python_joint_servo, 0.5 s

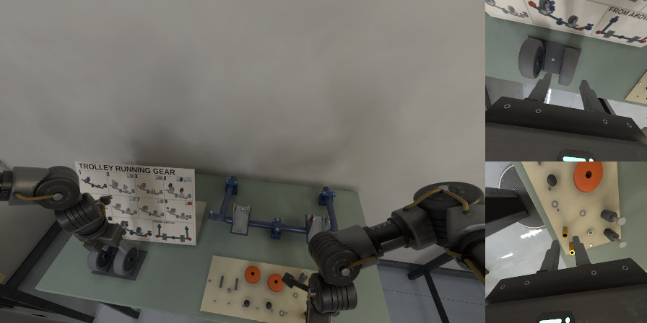R joints 66 17 -121 121 -68 -39 110, 277 -153 87, 0 0 -100, 99 -13 0, 26. L joints 81 67 -123 116 -53 -20 -47, 342 442 138, 0 0 -100, 1 -100 0, 55. Torso joints 926. Base. Camera 130 13 816, 68 10 -73, 15 -99 0
right.servo_j([1.158, 0.297, -2.113, 2.121, -1.190, -0.678, 1.927])
right.gripper.move(0.026)
left.servo_j([1.417, 1.172, -2.151, 2.016, -0.923, -0.344, -0.813])
left.gripper.move(0.055)
torso.move(0.926)
base.move(0.000, 0.000, 0.000)

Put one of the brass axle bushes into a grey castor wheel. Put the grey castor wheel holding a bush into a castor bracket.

right.servo_j([1.156, 0.298, -2.113, 2.120, -1.190, -0.679, 1.927])
left.servo_j([1.384, 1.161, -2.152, 1.993, -0.888, -0.355, -0.834])
